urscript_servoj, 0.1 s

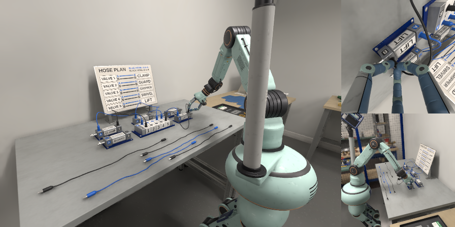R joints 32 33 108 72 44 -123, 514 -157 929, 50 41 -76, 66 38 64, 6, tips 0 -18 146, 7 1 142, -7 2 143. Torso joints 278. Base. Camera -249 714 1321, 69 -63 -36, -66 -75 3
servoj([0.5645, 0.5701, 1.8806, 1.2601, 0.7724, -2.1526])
rq_move(245)
set_thumb([0.000, -0.018, 0.146])
set_index([0.007, 0.001, 0.142])
set_middle([-0.007, 0.002, 0.143])
set_torso([0.278])
set_base([0.000, 0.000, 0.0000])

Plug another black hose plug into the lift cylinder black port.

servoj([0.5613, 0.5635, 1.8781, 1.2488, 0.7714, -2.1360])
rq_move(255)
set_thumb([0.000, -0.019, 0.146])
set_index([-0.004, -0.001, 0.137])
set_middle([0.004, 0.000, 0.138])
